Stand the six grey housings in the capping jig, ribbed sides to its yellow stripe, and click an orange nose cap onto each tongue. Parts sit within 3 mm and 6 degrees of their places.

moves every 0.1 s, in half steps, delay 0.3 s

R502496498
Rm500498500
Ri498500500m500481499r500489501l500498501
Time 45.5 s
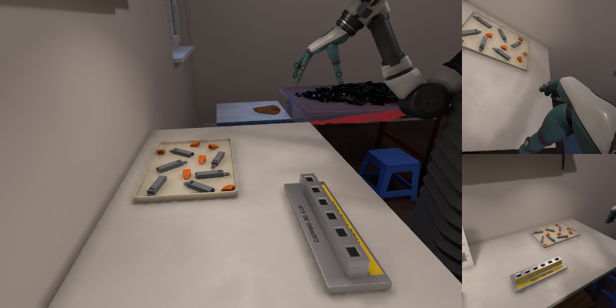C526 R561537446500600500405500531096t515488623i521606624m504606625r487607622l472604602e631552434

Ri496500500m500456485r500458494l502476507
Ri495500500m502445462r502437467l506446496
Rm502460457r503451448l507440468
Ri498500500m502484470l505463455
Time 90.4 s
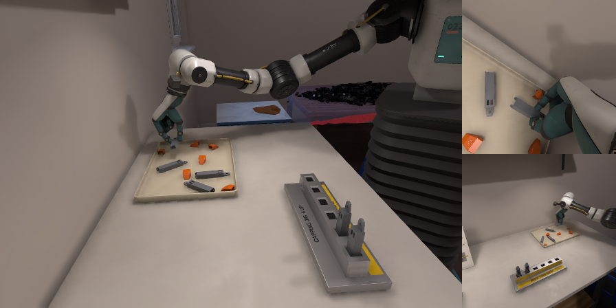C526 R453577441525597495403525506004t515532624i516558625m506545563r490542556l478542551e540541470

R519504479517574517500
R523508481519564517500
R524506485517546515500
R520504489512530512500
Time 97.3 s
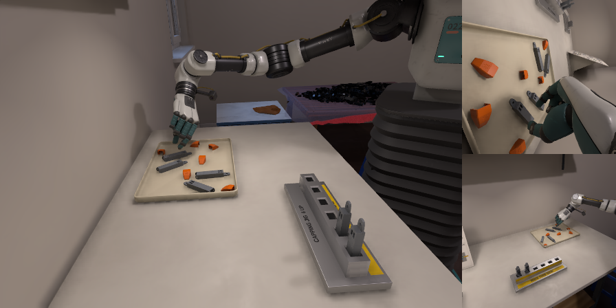C526 R458577434453585475548500412016t515525624i515569625m506543574r490540566l479539560e540530496

R504500500
R504506500
R506514500
R506522500
R506526500
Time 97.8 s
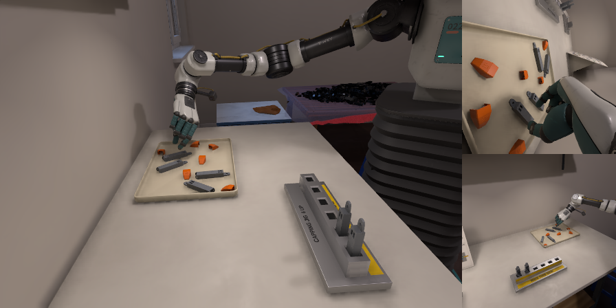C526 R458577434453585474549500413016t515525624i515569625m506543574r490540566l479539560e540530495

R504524500
R504516500
R504510500
R504502500500500500500
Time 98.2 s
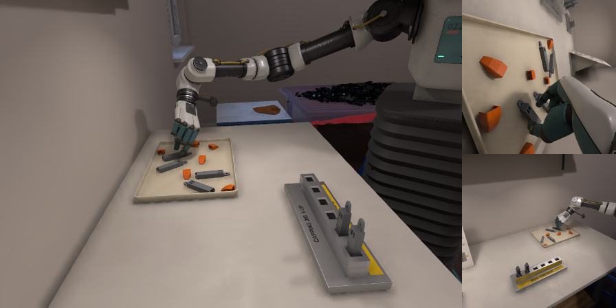C526 R458583434453585474548500413016t515525624i515569625m506543574r490540566l479539560e541533494

hold
hold
Rt500504500i500496500
hold
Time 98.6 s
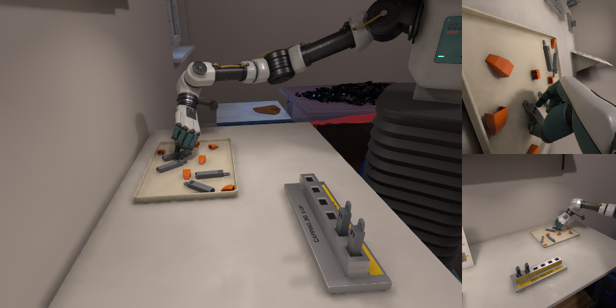C526 R458585434454585474548500413016t515525624i515569625m506543574r490540566l479539560e541534493

Rt500504500i500495500
Rt500504500i500495500
Rt500504500i500495500
Rt500504500i500495500
Rt500504500i501494500
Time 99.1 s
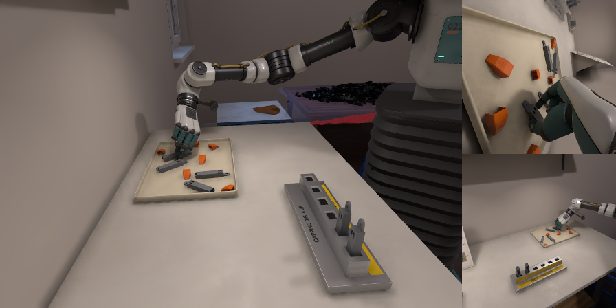C526 R458585434454585474548500413011t515529624i515565625m506543574r490540566l479539560e541534493

Ri501496499
Rt501510497i502489496m500500498r500500498l500501498
Rt502517494i503483493m500500497r500500497l501500497
R504494502t501510496i501490496m500500497r500500497l501501497
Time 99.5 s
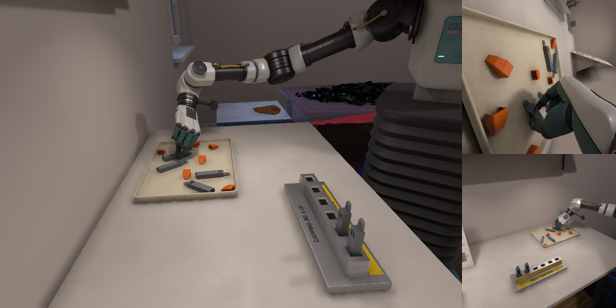C526 R458585434454585474549500413005t515532625i515561626m506544574r490540566l479539560e541534493

R504490502t501508497i501493497m500500497r500500497l501501497
R504478500i501493498m500500497r500500497
R504464500m500500497r500500497l500500498
R506450496500500498500t501508498m500500497r500500497l500500498
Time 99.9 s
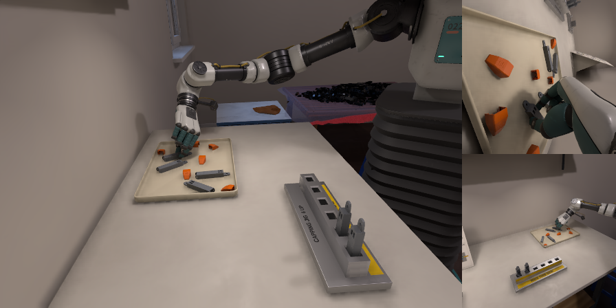C526 R458585434454585474548500413004t515533624i516560625m506544571r490540563l479539557e541534493

R514438490498500494500
R529432467493502484500m500500497r500501498l500501498
R550438440489502472500
R567450414483504461500m500500497r500501498l500501498
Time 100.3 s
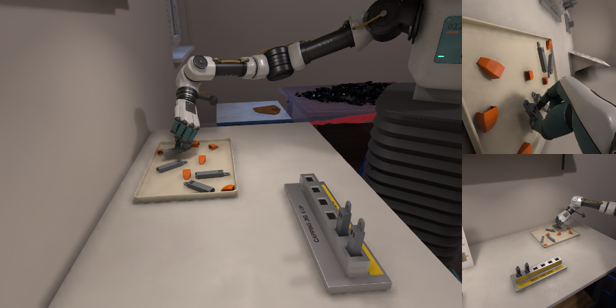C526 R459580434454585474548500413004t515533624i516560625m506544568r490540559l479540554e541531495

R579462395480504451500
R583472389482502445500t501509498i502491497m500501498r499501499l500501499
R582474385484502442500t501508498i501492498r499502499
R582474383488502444500
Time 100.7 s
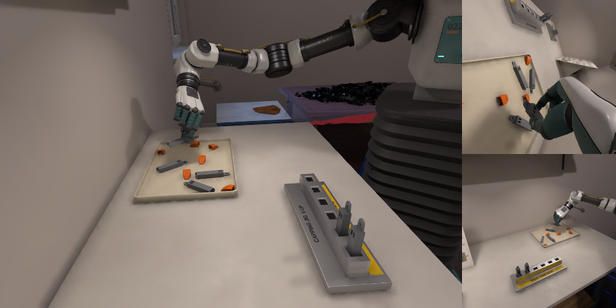C526 R468568422470590468545485412004t515533624i516560625m507544565r490541557l478541552e539530494

R582474383492500444500
R582474385496498444500i501492497
R584474387500496444500
R589476389508496446500
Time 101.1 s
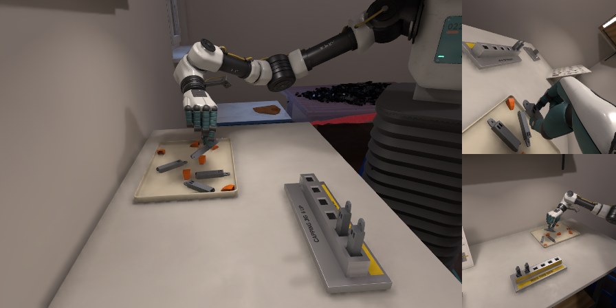C526 R483564402501592460534462414005t515533624i516560625m507545563r490542556l478542551e539539480

R593480391516496445500
R599488395526494443500
R603498399536494445500
R603508411546494448500
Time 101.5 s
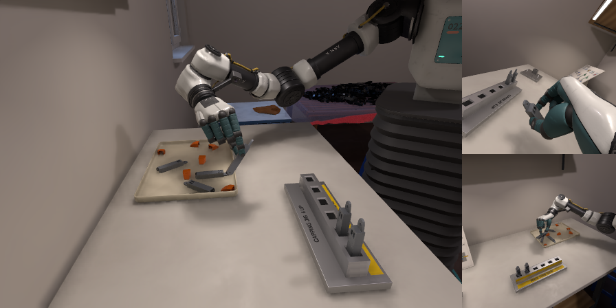C526 R504558375541582461516451414005t515533624i516560625m507545563r490543556l478542551e542545459

R596518429549494456500
R578520449545496467500
R559518466535498477500
R537510481524498487500t501509497i501491497
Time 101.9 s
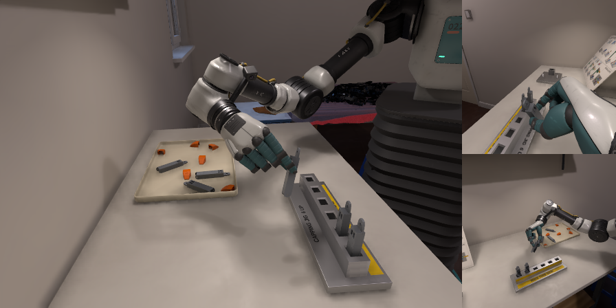C526 R526558355572567482504470405005t515533624i516560625m507545563r490543556l478542551e549548437

R524506491514498494500t501508498i501492498
R512502496508500498500
hold
hold
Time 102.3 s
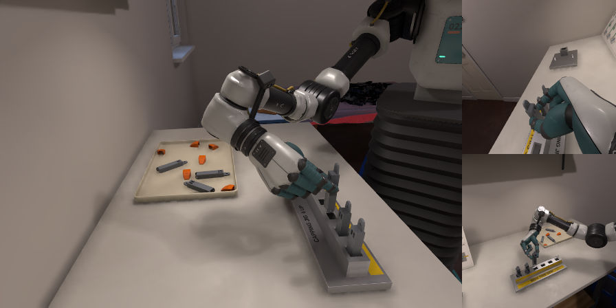C526 R539561348584554500503495400005t515533624i516560625m507545563r490543556l478542551e555547426

hold
R504496502
hold
R502500502
R502504502502500500500
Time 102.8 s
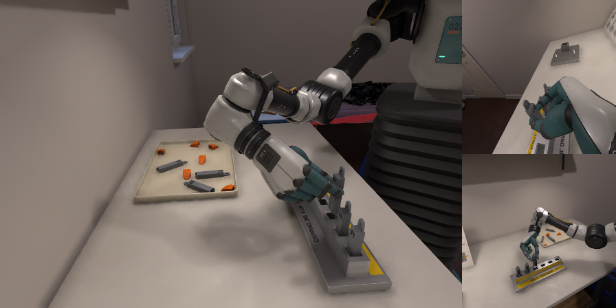C526 R540562347585553502503499400005t515533624i516560625m507545563r490543556l478542551e556547424

R502510502
R504514500
R504520500
R504526500
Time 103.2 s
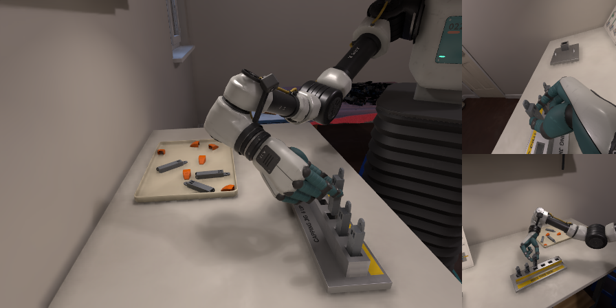C526 R540563347585553503503499400005t515533624i516560625m507545563r490543556l478542551e556547424

R502528502
R502526502
R504518502
R504510500
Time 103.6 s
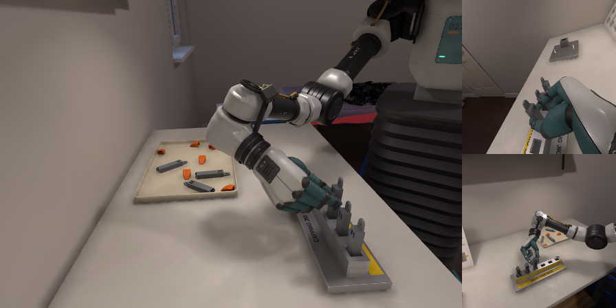C526 R541568347585553503503499400005t515533624i516560625m507545563r490543556l478542551e557548424

hold
hold
hold
Rt500504499i500496499
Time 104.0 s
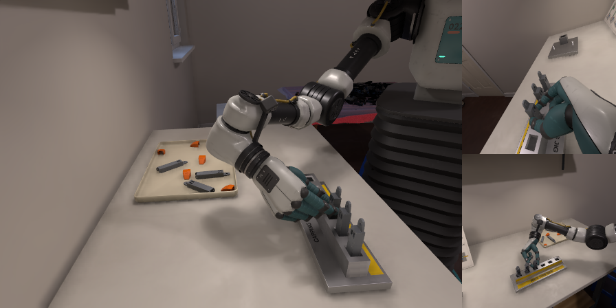C526 R540572347585553503503499400005t516533624i516560625m507545563r490543556l478542551e557548424

Rt499500500i500500501
Rt500498500i500502500
Rt500496500i500503499
hold
Ri499503500m500500501
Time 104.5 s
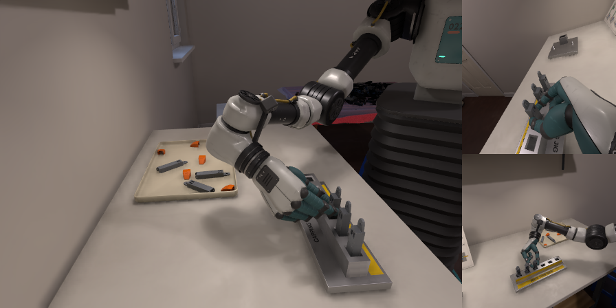C526 R540572347585553503503499400006t515532624i515562626m507545563r490543556l478542551e557548424

Rm500500502r500499502l500500503
Ri500501500m500499507r500498506l501498505
Rm500499504r500499505l501497506
Rm500499507r501497504l500499503
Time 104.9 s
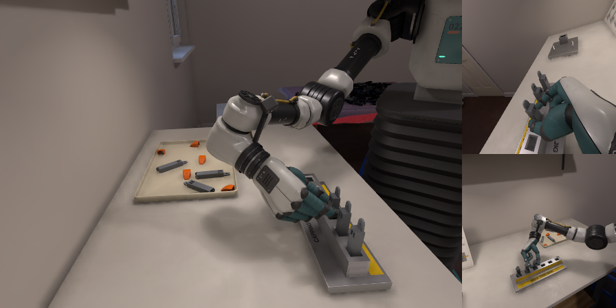C526 R540572347585553503503500400011t515528624i515564625m507545563r490543556l478542551e557548424

Rm500500505r500498503l500500502
Rm499500505r500499503l500500502
hold
Rt500497500i500503500
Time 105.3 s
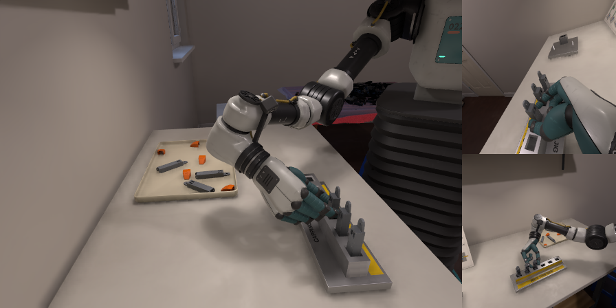C526 R540572347585553503503499400011t515528624i515565625m507543570r490540562l478540557e557548424

R502492502m500500501r500501501l501500501
R500486502r500501501
R498474502r500501501l501499501
R494464500
R488452502
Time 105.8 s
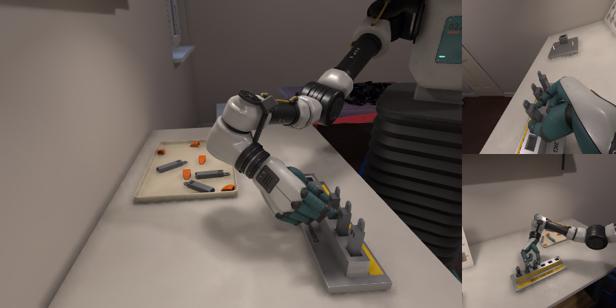C526 R540572347585553503503499400014t515526624i516567625m506544574r490540565l478540559e557548424

R480448507496502504500
R457458517484506515500
R433476528475510525500
R409498545469512535500
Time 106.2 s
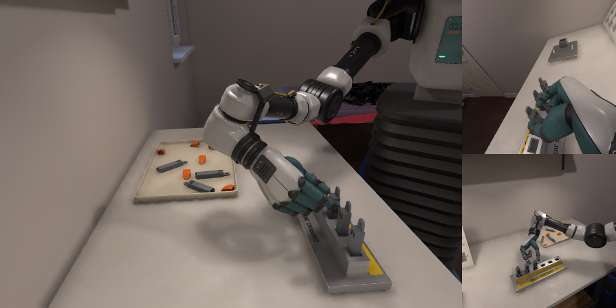C526 R539566347585553503503500400015t515526624i515568625m506543574r490540566l479539560e555545423

R400516557469512545500
R394524567474510553500
R398524573478508557500
R401522581484504559500
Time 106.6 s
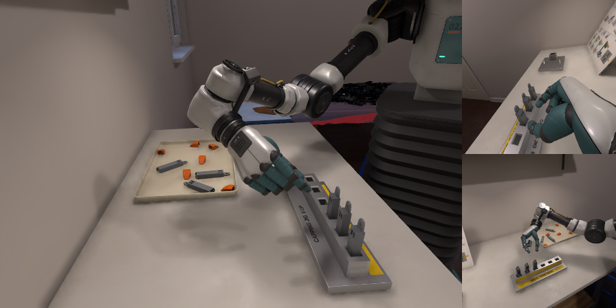C526 R525562352575565489499484401015t515525624i515568625m506543574r490540566l479539560e550544430

R405522589492500558500
R409518595498494558500
R415516599500490558500
R419514605502484558500
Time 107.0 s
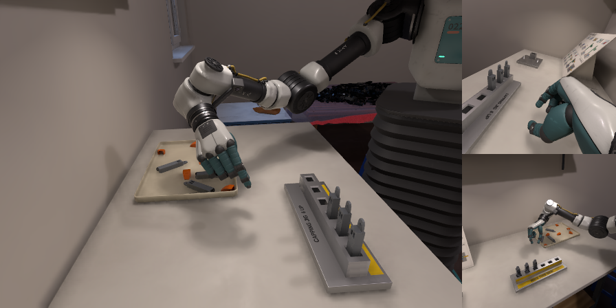C526 R501568366544585473503468405015t515525624i515568625m506543574r490540566l479539560e544544444

R423514609504480560500
R428512612504474560500
R431514610504470560500
R441510600502470554500
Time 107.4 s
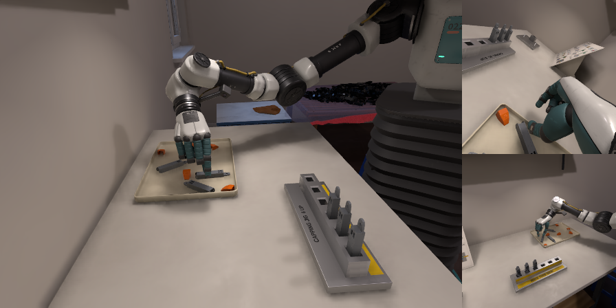C526 R481573386508596473522472407015t515525624i515568625m506543574r490540566l479539560e540541456

R453508586502472548500
R466502561501478536500
R477498545501484526500
R489496526501490516500
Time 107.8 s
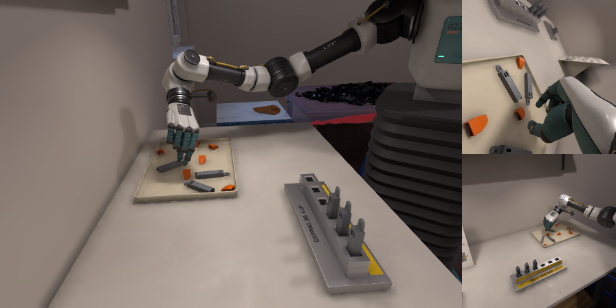C526 R464576408474592472548488413015t515525624i515568625m506543574r490540566l479539560e537538468

R496498514500496510500
hold
R504496502
R504494502
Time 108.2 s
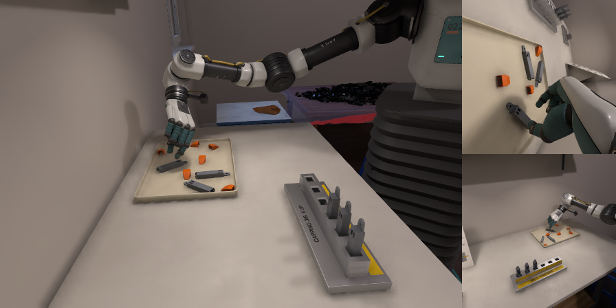C526 R458577418460586469559498420015t515525624i515568625m506543574r490540566l479539560e537535473

hold
hold
R506502500
R506510500
R506520502500498500500
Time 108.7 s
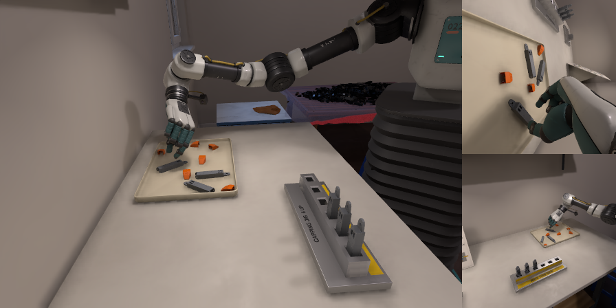C526 R457577419458585468560500420015t515525624i515568625m506543574r490540566l479539560e537535473

R504526502
R504526500
R506522500
R506512502
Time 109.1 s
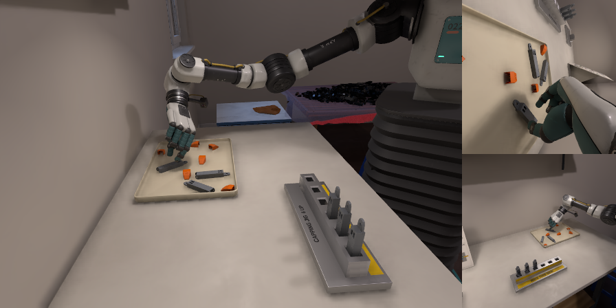C526 R457580419458585468561500421015t515525624i515568625m506543574r490540566l479539560e537536473

R504504502
R504498500
hold
hold
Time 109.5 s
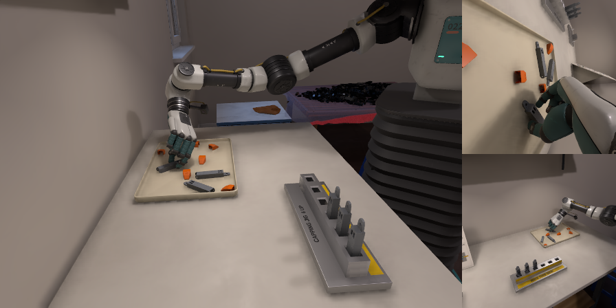C526 R458585419459585468561500421015t515525624i515568625m506543574r490540566l479539560e537537471

hold
R504496502t500505500i500496500
hold
Ri500496500
Rt500504500i500496500
Ri500496500
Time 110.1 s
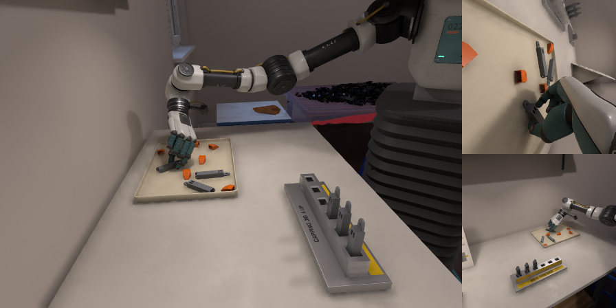C526 R457585419458585468561500421014t515526624i516567625m506543574r490540566l479539560e537537471

Rt500503500i500495500
Rt500504500i500495500
Rt500503499i500496499
Rt501511496i502490496m500500497r500500498l500501498
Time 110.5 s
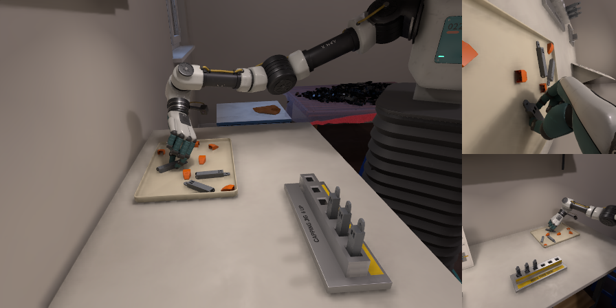C526 R457585419458585468561500421006t515532624i516563625m506543574r490540566l479539560e537537471

Rt502517494i503484493r500500497l500500497
R504494500t501510497i502490497m500500497r500500497l501500497
R506488500t501507498i501493498m500500497r500500497l501500497
R506478500m500500497r500500497
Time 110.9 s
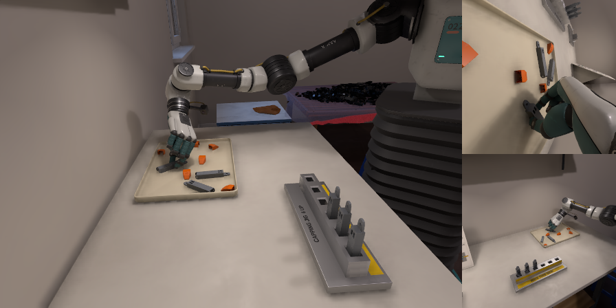C526 R457585419459585468561500421004t515533624i515561625m506544574r490540565l479539559e537537470

R504466502m500500497r500500497l500500498
R510454496498502498500m500500497r500500497l500500498
R519446483498506490500
R537448465495512476500m500500497r500501498l500501498
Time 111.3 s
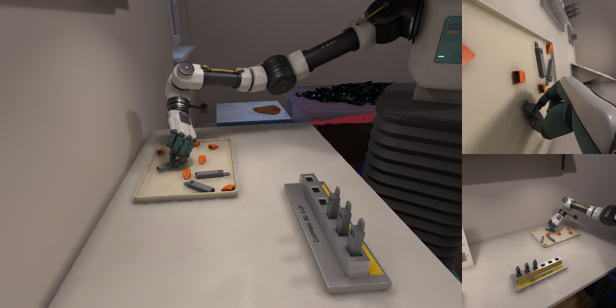C526 R458584419459585468561500421004t515533624i516561625m506544570r490540561l479539555e537537471

R554456440493518462500
R571464420490520450500m500500497r500501498l500501498
R585466403490520440500
R591466401490518436500t501510497i502490497m500501498r499501499l500501499
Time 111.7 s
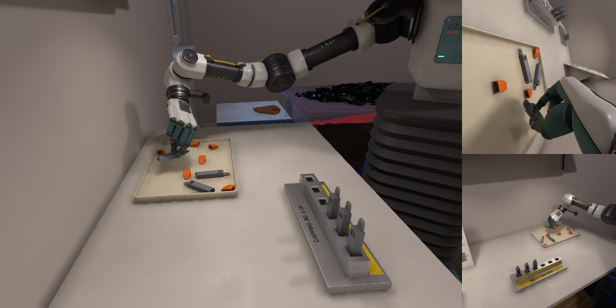C526 R461575415464588468557494418004t515533624i516561625m506544566r490540558l479540553e537536474

R597464401492516436500t501508498i501492498
R597464407496512438500t501509497i501490497r499502499
R601462407500508436500t501511497i501488496
R603462411504504436500t501513496i502486495
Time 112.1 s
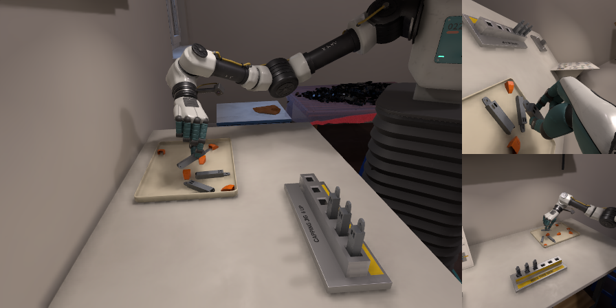C526 R478568397496594466538470413004t515533624i516561625m506544563r490541557l478541551e539540469

R609466414510500436500t502515495i503485494
R614474420520496437500t502517494i503483494
R620486426530494437500t502518493i503483493
R614500438536492443500t501515495i502486495
